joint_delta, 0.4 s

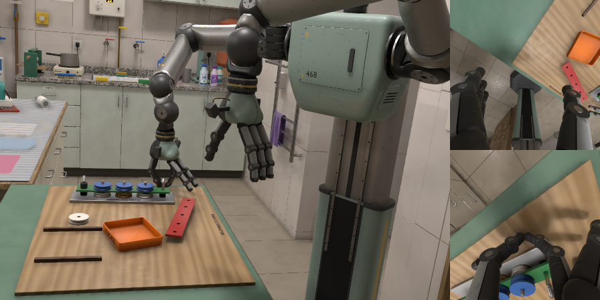R joints 84 85 -118 119 -60 -16 2, 324 -438 31, -1 0 -100, -46 89 0, 0, tips 0 -10 145, 23 102 129, 0 6 147, -23 102 129. L joints 118 15 -118 95 -68 25 -102, 542 63 262, 0 0 -100, 0 -100 0, 126, tips 0 76 145, 23 -74 147, 0 -74 147, -23 -74 147. Torso joints 870. Base. Camera 1247 709 527, -70 -67 -24, -71 70 9

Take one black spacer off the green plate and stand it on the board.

R533474546415444569277528t500485500i500500500m500517500r500500500 L499499499497500501498500 B500500500
